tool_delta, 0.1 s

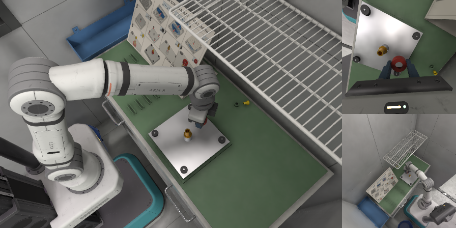R 39 744 354, 1 100 1, 40 -2 92, 40. Base. Camera 868, -8 89 45, 100 9 0

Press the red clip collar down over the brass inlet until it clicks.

R501461497501500505490 B500500500
